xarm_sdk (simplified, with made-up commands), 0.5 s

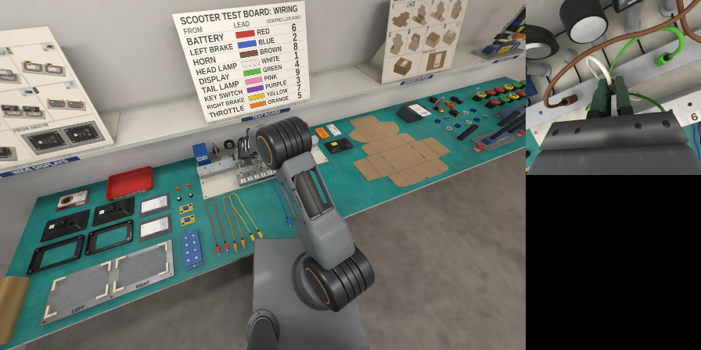R 605 243 886, 58 5 -82, 9 -100 1, 12. Base. Head 0 55. Camera 13 167 1559, 57 0 -82, 0 -100 0
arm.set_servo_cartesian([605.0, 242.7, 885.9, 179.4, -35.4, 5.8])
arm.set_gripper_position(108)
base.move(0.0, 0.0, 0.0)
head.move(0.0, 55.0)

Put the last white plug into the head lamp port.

arm.set_servo_cartesian([603.9, 243.0, 886.5, 179.4, -35.4, 5.8])
arm.set_gripper_position(198)
base.move(-0.1, 0.0, 0.0)
head.move(-0.1, 54.9)
